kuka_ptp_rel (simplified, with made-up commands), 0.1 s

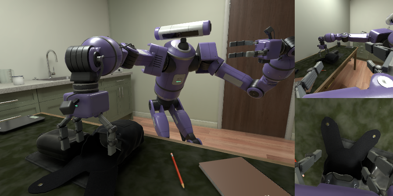R joints -63 146 74 20 -59 82 17, 677 -582 90, 3 -2 -100, -66 -75 0, 128. L joints 72 48 5 104 -48 83 -31, 518 59 354, -26 -96 -7, -95 25 17, 128. Torso joints 296. Camera 1130 -546 329, -94 28 -22, 29 96 -3

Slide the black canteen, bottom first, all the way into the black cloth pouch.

R: PTP_REL {A1 -0.05, A2 0.19, A3 0.03, A4 -0.30, A5 0.01, A6 0.08, A7 -0.09}
R: GRIP(128.0)
L: PTP_REL {A1 -0.02, A2 0.00, A3 0.02, A4 -0.08, A5 0.02, A6 0.05, A7 -0.05}
